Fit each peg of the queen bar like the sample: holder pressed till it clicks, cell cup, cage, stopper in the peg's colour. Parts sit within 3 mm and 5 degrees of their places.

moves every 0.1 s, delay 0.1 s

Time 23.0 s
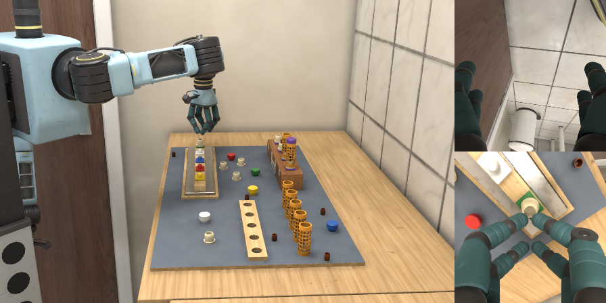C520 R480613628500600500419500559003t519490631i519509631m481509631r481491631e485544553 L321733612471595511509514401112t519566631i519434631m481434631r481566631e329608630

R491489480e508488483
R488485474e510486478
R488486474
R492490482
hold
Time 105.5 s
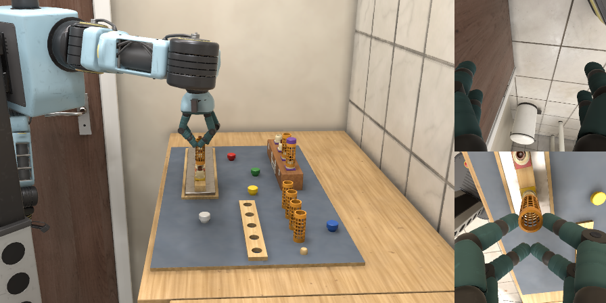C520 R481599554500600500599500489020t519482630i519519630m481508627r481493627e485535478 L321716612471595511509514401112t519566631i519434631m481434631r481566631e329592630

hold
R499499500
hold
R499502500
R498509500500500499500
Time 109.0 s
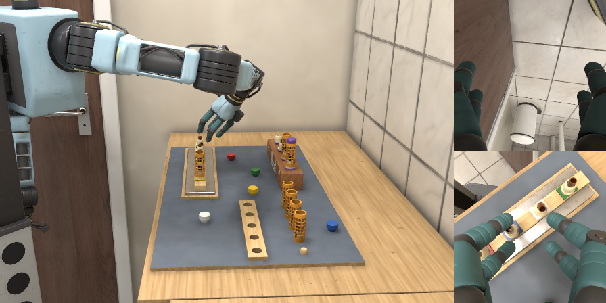C520 R487607599447580529550502586035t519474631i519526631m481526631r481474631e495544508 L321716612471595511509514401112t519566631i519434631m481434631r481566631e329592630

R499530516505488506500
R498519505
hold
hold
hold
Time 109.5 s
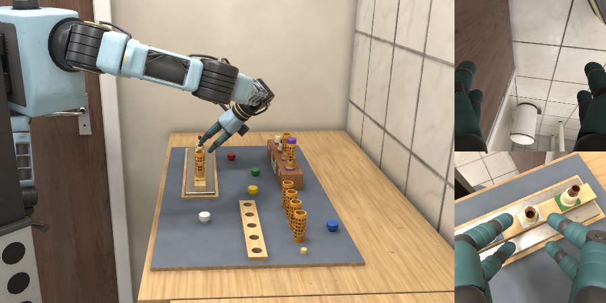C520 R487617605437573525536500593035t519474631i519526631m481526631r481474631e493553524 L321716612471595511509514401112t519566631i519434631m481434631r481566631e329592630

hold
R494508502t500506500i500494500m500494500r500505500
R489515504500500501500t500513500i500488500m500488500r500512500
R488516504t500512500i500488500
R492510503t500506500i500494500m500495500r500507500
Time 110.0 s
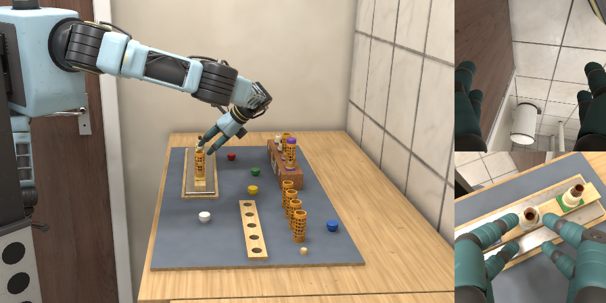C520 R485619605437573525536500593024t519480631i519521631m481521631r481479631e493554524 L321716612471595511509514401112t519566631i519434631m481434631r481566631e329592630

Rt500503500i500495500m500495500r500505500
Rt500503499i500496499m500497499r500503499
Rt500506497i500491496m500492497r500507497
Rt500506497
Rt500506498i500492497m500494498r500505498
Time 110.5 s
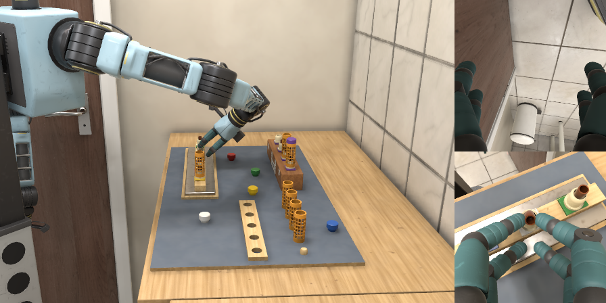C520 R484622606436573525536500593007t519488631i519512631m481510629r481490629e492556525 L321716612471595511509514401112t519566631i519434631m481434631r481566631e329592630

Rm500497499
hold
R499499499
R499498499
R499496499
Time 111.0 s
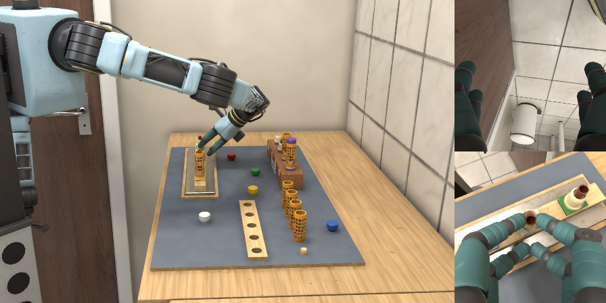C520 R484622606436573525536500593007t519489631i519512631m481507628r481492628e492556525 L321716612471595511509514401112t519566631i519434631m481434631r481566631e329592630

R499494499
R499492499
R499492499499500497500
R499492500498501494500
R498492500496501489500e505485499
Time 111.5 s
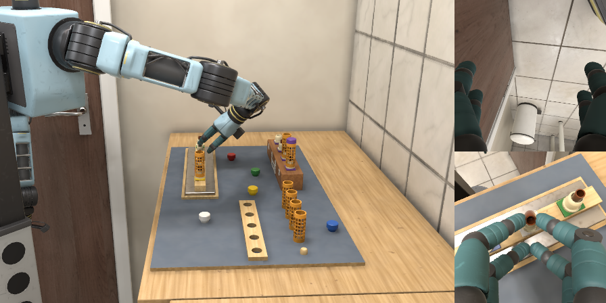C520 R484619606438574524536500593007t519489631i519512631m481507628r481492628e493555524 L321716612471595511509514401112t519566631i519434631m481434631r481566631e329592630

R498491500494500486500
R498490500493500483500
R497489500492500481500
R497489500491500479500
R496490500491500478500
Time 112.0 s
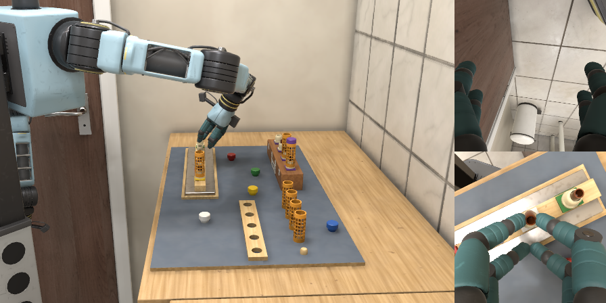C520 R483616606457589517537500593007t519489631i519512631m481507628r481492628e494547524 L321716612471595511509514401112t519566631i519434631m481434631r481566631e329592630

R496492501491500478500
R496493501491500479500
R496494501492500480500
R496495501493500482500
R497496500494500485500
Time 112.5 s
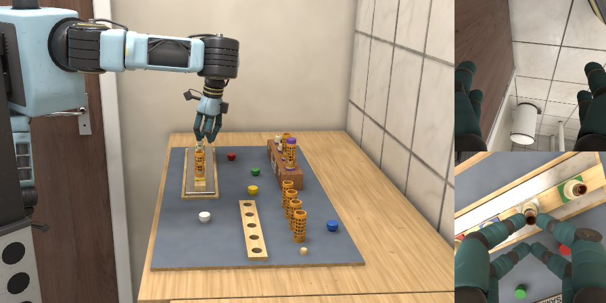C520 R483613606484599506537500593007t519489631i519512631m481507628r481492628e495541528 L321716612471595511509514401112t519566631i519434631m481434631r481566631e329592630

R497497500495500488500e498490513
hold
R499499499
hold
hold
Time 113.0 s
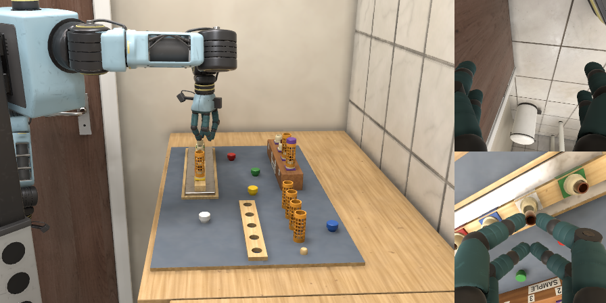C520 R483612607500600500537500593007t519489631i519512631m481507628r481492628e494537533 L321716612471595511509514401112t519566631i519434631m481434631r481566631e329592630

hold
R499506498503500499500
R499512497505500499500
R499514496505500499500
R500511497
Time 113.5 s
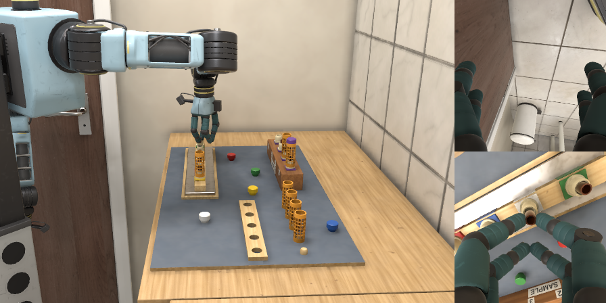C520 R482615606501600503537497593007t519489631i519512631m481507628r481492628e494538532 L321716612471595511509514401112t519566631i519434631m481434631r481566631e329592630

R500508499
R500506499
hold
R499501499
hold
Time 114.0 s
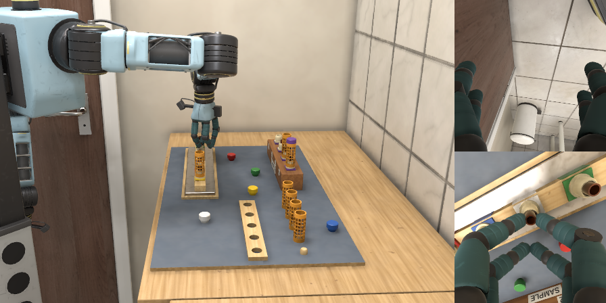C520 R483618606501600505537495593007t519489631i519512631m481507628r481492628e494540531 L321716612471595511509514401112t519566631i519434631m481434631r481566631e329592630

hold
Rt500502499i500496498
R499498499t500499500i500499500m500501500r500501500
Rt500498500i500502500m500502500r500498500
Rt500496500i500504500m500504500r500495500
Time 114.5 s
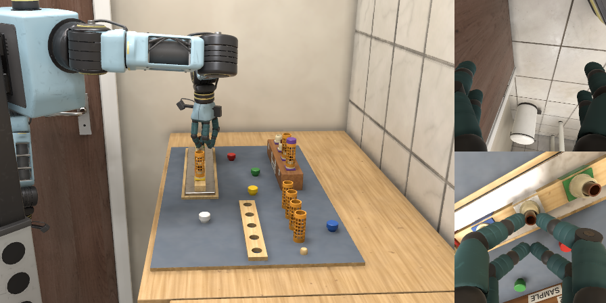C520 R483618606501600505537495593008t519488631i519513631m481507628r481492628e494540531 L321716612471595511509514401112t519566631i519434631m481434631r481566631e329592630

Rt500489500i500511500m500511501r500488501
R500498499t500483500i500516500m500519502r500481502
R501490498m500518502r500483502
R503481493
R510476479r500494501
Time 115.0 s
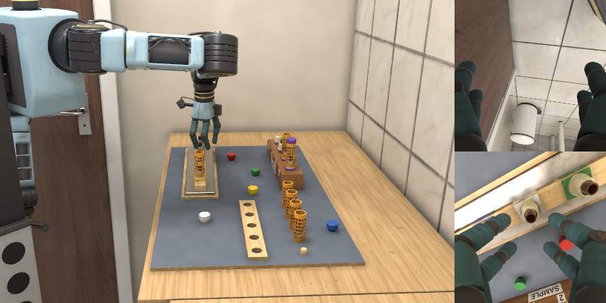C520 R483616606501600505537495593041t519471631i519528631m481526630r481474630e495540531 L321716612471595511509514401112t519566631i519434631m481434631r481566631e329592630

R519476462499501500500
R526484448m500502500e503491450
R529492441499501500500r500499500e500492444
R531498438499501500500
R531500438
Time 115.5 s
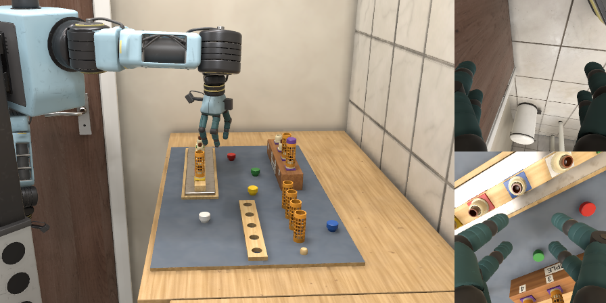C520 R492609588501600505538495592045t519470631i519530631m481530631r481470631e496535514 L321716612471595511509514401112t519566631i519434631m481434631r481566631e329592630

R531500438498501500500
R531500438498502500500
R531500438
R531500438498502500500
R530500438
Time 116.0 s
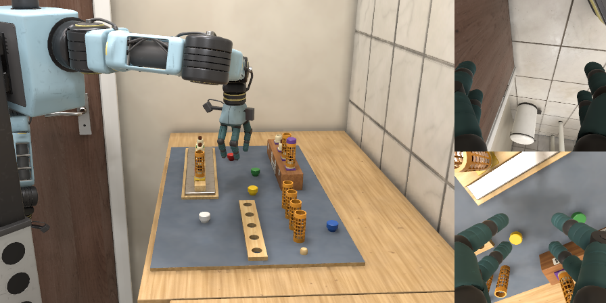C520 R506609562501600504540496592045t519469631i519530631m481530631r481470631e491535489 L321716612471595511509514401112t519566631i519434631m481434631r481566631e329592630

R530500438
R530499438498501500500
R530499438
R530499439498502500500
R531500439e481501481
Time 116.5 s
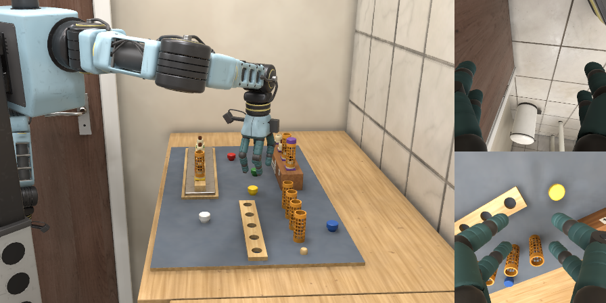C520 R520609536500600502541498591045t519469631i519530631m481530631r481470631e481535473 L321716612471595511509514401112t519566631i519434631m481434631r481566631e329592630

R530500439e483503484
R530500439499501500500e486503487
R530499439e490502491
R530499440498502500500
R529500441
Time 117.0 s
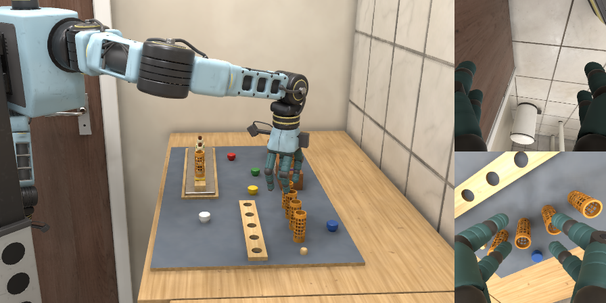C520 R534609509500600502542499591045t519469631i519530631m481530631r481470631e474536466 L321716612471595511509514401112t519566631i519434631m481434631r481566631e329592630

R527503445
R521507457
R514511471499501499500
R507509485
hold
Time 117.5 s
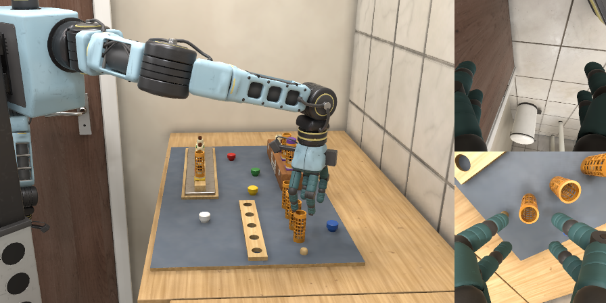C520 R545612490499600501544500590045t519469631i519530631m481530631r481470631e474536466 L321716612471595511509514401112t519566631i519434631m481434631r481566631e329592630

R500501499499500499500
hold
hold
hold
hold
